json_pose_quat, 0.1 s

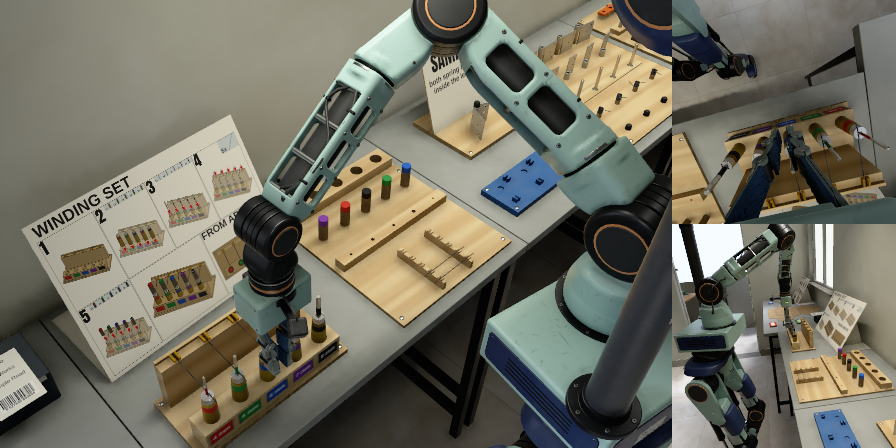R 294 387 117, 0 0 -100, -17 98 0, 12. Base. Camera -303 677 1049, 60 -39 -70, -54 -84 1
{"arm": {"position": [0.294, 0.387, 0.117], "rotation": [0.002, 0.087, -0.996, -0.001], "gripper": 0.012}, "base": [0.000, 0.000, 0.000]}

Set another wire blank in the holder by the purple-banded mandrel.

{"arm": {"position": [0.294, 0.386, 0.134], "rotation": [0.002, 0.085, -0.996, -0.001]}}
